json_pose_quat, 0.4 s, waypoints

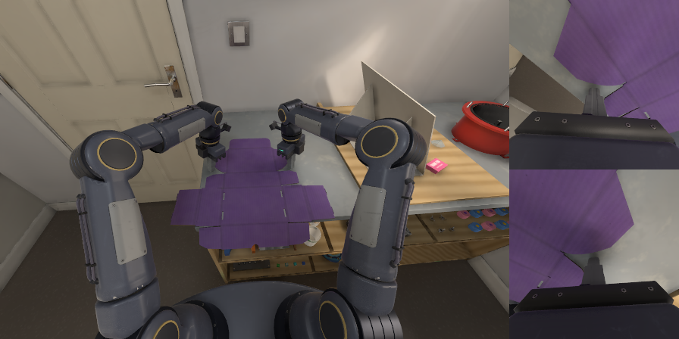R 555 -190 13, -12 -11 -99, 68 -74 0, 0. L 563 123 13, -11 12 -99, -71 -70 0, 0. Base. Head -4 48. Camera 53 -6 560, 67 -5 -74, -8 -100 0
{"right": {"position": [0.555, -0.190, 0.013], "rotation": [0.029, 0.929, 0.361, -0.076], "gripper": 0.000}, "left": {"position": [0.563, 0.123, 0.013], "rotation": [0.033, -0.920, 0.384, 0.073], "gripper": 0.000}, "base": [0.000, 0.000, 0.000], "head": [-0.077, 0.836]}

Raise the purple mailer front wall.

{"right": {"position": [0.553, -0.175, 0.012], "rotation": [0.029, 0.929, 0.361, -0.074]}, "left": {"position": [0.560, 0.109, 0.012], "rotation": [0.032, -0.920, 0.385, 0.072]}}
